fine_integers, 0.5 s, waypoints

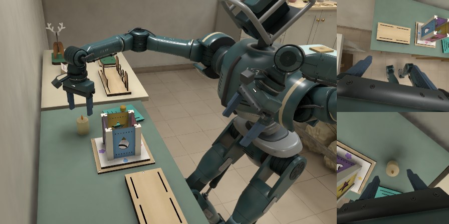R 573 -316 105, 1 0 -100, 57 -82 1, 75. L 296 211 270, 39 -20 -90, -29 -95 9, 110. Base. Camera 774 667 671, -44 -74 -50, -87 48 6
57306,-31611,10547,29949,9355,195,7480,29638,21067,27045,28971,-3991,6315,11000,0,0,0

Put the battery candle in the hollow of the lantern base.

57020,-31592,5849,29952,9349,180,5893,29640,21037,27040,28973,-3994,6314,11000,-13,-16,0
